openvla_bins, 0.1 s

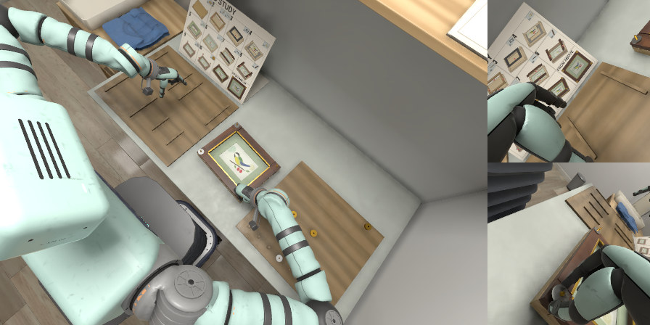R -8 124 828, -9 35 93, -72 -67 19, 10, tips 12 23 105, 12 55 105, 6 36 61. L -257 -268 840, -8 35 93, -80 54 -27, 60, tips 13 10 103, 13 -89 104, 5 -36 62. Base. Camera 871, 8 -35 -93

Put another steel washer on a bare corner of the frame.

128 128 129 128 128 128 27 128 128 128 128 128 128 128 128 128 128 128 128 128 128 128 191 128 128 128 128 128 128 128 128 128 128 128 128
